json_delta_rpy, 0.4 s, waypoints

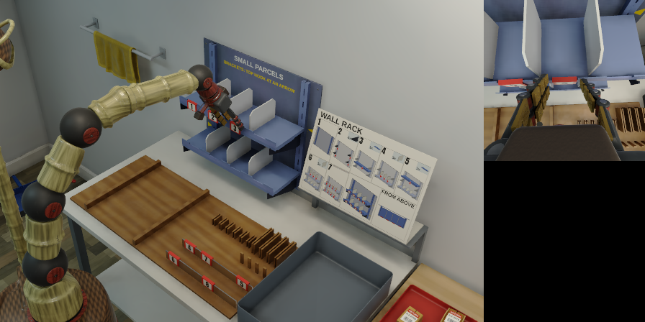R 741 263 351, 49 22 -85, 41 -91 0, 61. Camera 93 -1260 1425, 33 73 -60, 91 -41 1

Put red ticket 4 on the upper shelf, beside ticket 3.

{"arm": {"position": {"x": -17.0, "y": -8.9, "z": 11.0}}}
